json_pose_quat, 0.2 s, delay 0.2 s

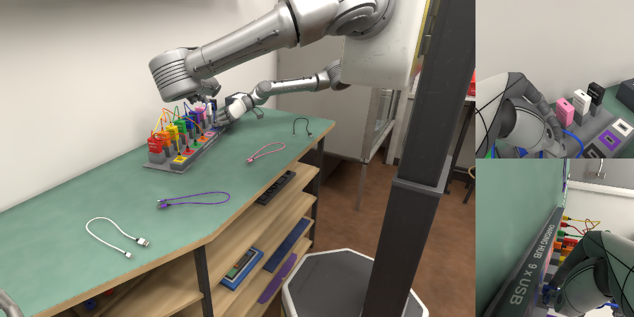R 670 -2 877, 81 37 -46, -36 93 10, 0, tips 17 42 134, 18 59 135, 7 49 68, -11 46 60. L 693 31 980, -6 -58 -82, -100 10 0, 0, tips 19 -47 122, 20 -58 124, 7 -48 68, -11 -47 60. Base. Camera -154 916 1373, 54 -69 -48, -80 -59 -4
{"right": {"position": [0.670, -0.002, 0.877], "rotation": [0.499, -0.134, 0.845, 0.137], "gripper": 0.000, "thumb": [0.017, 0.042, 0.134], "index": [0.018, 0.059, 0.135], "middle": [0.007, 0.049, 0.068], "ring": [-0.011, 0.046, 0.060]}, "left": {"position": [0.693, 0.031, 0.980], "rotation": [0.226, 0.639, -0.706, 0.203], "gripper": 0.000, "thumb": [0.019, -0.047, 0.122], "index": [0.020, -0.058, 0.124], "middle": [0.007, -0.048, 0.068], "ring": [-0.011, -0.047, 0.060]}, "base": [0.000, 0.000, 0.000]}

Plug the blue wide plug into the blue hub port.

{"right": {"position": [0.671, -0.002, 0.861], "rotation": [0.486, -0.136, 0.852, 0.140], "thumb": [0.022, 0.078, 0.115], "index": [0.026, 0.023, 0.113], "middle": [0.007, 0.049, 0.067]}, "left": {"position": [0.694, 0.031, 0.976], "rotation": [0.227, 0.640, -0.706, 0.203], "thumb": [0.023, -0.078, 0.104], "index": [0.026, -0.030, 0.102]}}
